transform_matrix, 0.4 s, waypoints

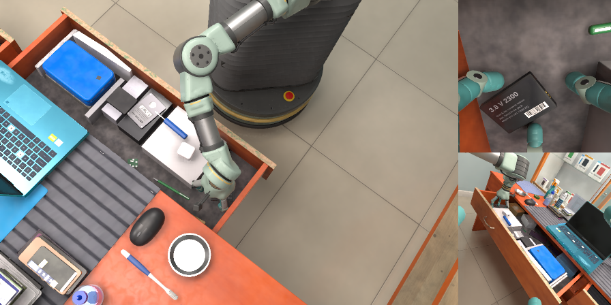R 452 -124 401, 2 99 -12, 100 -2 -2, 142, tips 0 -82 147, 71 41 147, -71 41 147. L 316 658 15, 0 0 -100, 96 -29 0, 70, tips 0 43 147, 37 -21 147, -37 -21 146. Camera 438 941 1321, -13 -29 -95, -99 14 9
right matrix: 0.024 1.000 0.020 0.452 0.121 -0.022 0.992 -0.124 0.992 -0.021 -0.121 0.401; gripper: 0.142; thumb: 0.000 -0.082 0.147; index: 0.071 0.041 0.147; middle: -0.071 0.041 0.147
left matrix: 0.286 0.958 -0.001 0.316 0.958 -0.286 -0.001 0.658 -0.002 -0.001 -1.000 0.015; gripper: 0.070; thumb: 0.000 0.043 0.147; index: 0.037 -0.021 0.147; middle: -0.037 -0.021 0.146

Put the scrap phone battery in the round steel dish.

right matrix: 0.023 1.000 0.020 0.452 0.120 -0.022 0.992 -0.125 0.992 -0.020 -0.121 0.401
left matrix: 0.286 0.958 -0.002 0.316 0.958 -0.286 -0.002 0.659 -0.002 -0.001 -1.000 0.017; gripper: 0.059; thumb: 0.000 0.036 0.147; index: 0.032 -0.019 0.147; middle: -0.032 -0.018 0.147
